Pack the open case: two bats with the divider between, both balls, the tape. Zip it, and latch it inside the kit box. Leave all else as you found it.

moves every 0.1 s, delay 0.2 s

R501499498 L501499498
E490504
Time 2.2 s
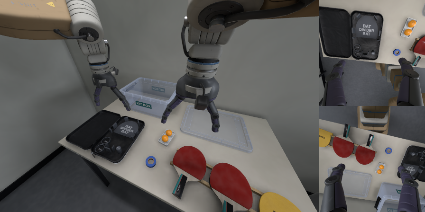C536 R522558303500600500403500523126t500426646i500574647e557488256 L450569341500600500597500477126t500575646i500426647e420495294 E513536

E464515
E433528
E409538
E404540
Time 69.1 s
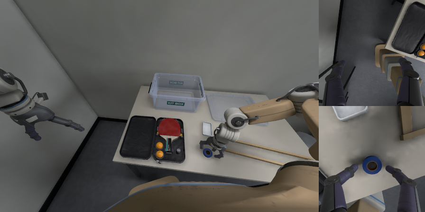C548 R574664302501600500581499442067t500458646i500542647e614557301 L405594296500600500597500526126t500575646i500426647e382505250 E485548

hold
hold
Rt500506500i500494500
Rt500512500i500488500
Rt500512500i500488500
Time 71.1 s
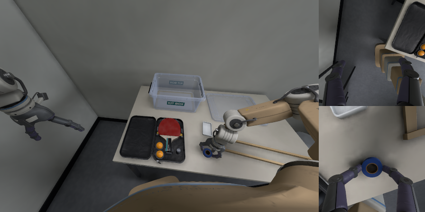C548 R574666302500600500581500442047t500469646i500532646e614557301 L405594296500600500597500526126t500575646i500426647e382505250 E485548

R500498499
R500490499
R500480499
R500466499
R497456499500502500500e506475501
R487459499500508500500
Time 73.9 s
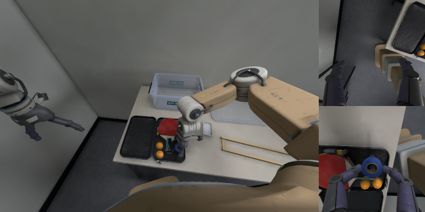C548 R529648303500600500490500401047t500469646i500532646e574554318 L405594296500600500597500526126t500575646i500426647e383505250 E485548

R502525499
R501521499
R502519499
R501518499
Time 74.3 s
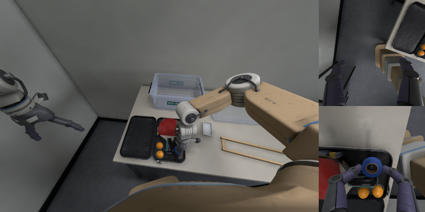C548 R530658303502600499491499400047t500469646i500532646e572560317 L405595296500600500597500526126t500575646i500426647e383505250 E485548

R501514499
R501511500
R501506499
Rt500507498i500490498
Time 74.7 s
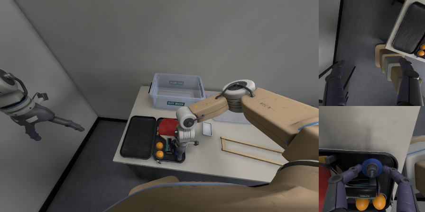C548 R530665303501600499491499400046t500469646i500532646e572565315 L405594296500600500597500526126t500575646i500426647e383505250 E485548

Rt500502500i500496500
Rt500499500i500501500
Rt500497500i500503500
Rt500496500i500504500
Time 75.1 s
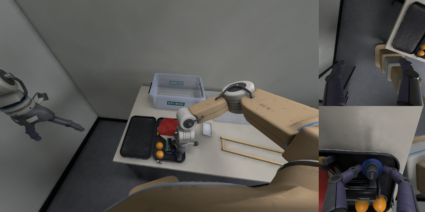C548 R530665303501600499491499400048t500468646i500533646e572565315 L405595296500600500597500526126t500575646i500426647e383505250 E485548

Ri500503500
hold
hold
Rt500498500i500502500
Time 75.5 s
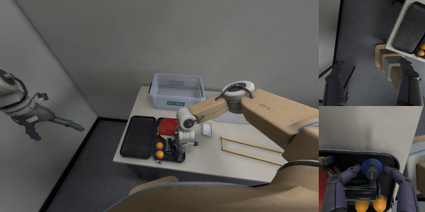C548 R530665303501600499491499400053t500465646i500535646e572565315 L405595296500600500597500526126t500575646i500426647e383505250 E485548

Ri500503500
Rt500498501
Rt500498501
hold
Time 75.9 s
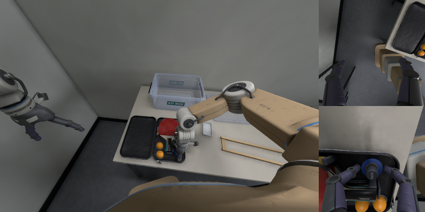C548 R530665303501600499491499400055t500464646i500536646e572565315 L405595296500600500597500526126t500575646i500426647e383505250 E485548

Ri500499500
hold
hold
hold
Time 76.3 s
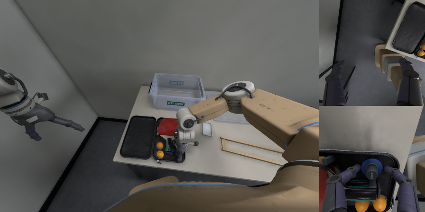C548 R530665303501600499491500400056t500464646i500537646e572565315 L405595296500600500597500526126t500575646i500426647e383505250 E485548

R500485499
R500470499t500498500
R498459500e500472509
R495455502500502500500t500506500i500494501e498468509
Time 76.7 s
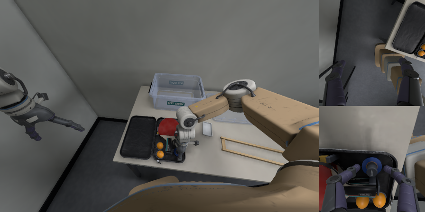C548 R530657303501600499491499400057t500463646i500536646e573562316 L405594296500600500597500526126t500575646i500426647e383505250 E485548

R485458505500509502500t500512500i500488501e493472506
R473463509499518504500t500512500i500488500e486470505
R462470513499524506500t500513500i500488500e480477503
R454473516499527507500t500504499i500495499e479485501
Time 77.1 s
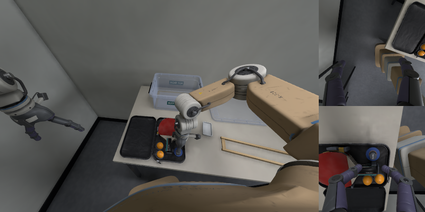C548 R523642306498600499477499403038t500472646i500527647e570549319 L405594296500600500597500526126t500575646i500426647e382505250 E485548

R452475516499528508500t500507498i500490497e479489500
R453475516500528508500t500502499i500498499e476493498
R452474516500528508500t500505499i500495499e474494497
R452475516500528508500t500499501i500501501
